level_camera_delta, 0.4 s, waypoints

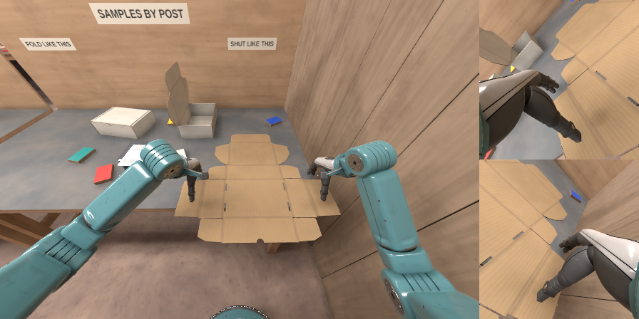R 266 449 332, 0 100 -10, -1 10 100, 96, tips 15 -12 123, 21 106 124, 4 103 126. L -152 450 330, 1 99 -11, 1 -11 -99, 96, tips 15 12 123, 21 -105 124, 4 -103 127. Base. Head 0 45. Camera 1273, 0 71 71, 100 0 0

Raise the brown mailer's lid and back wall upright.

R488473474505478503500t500500500i500500500m500502500 L491471535501490478497t500492502i500508503m500500498 B500500500
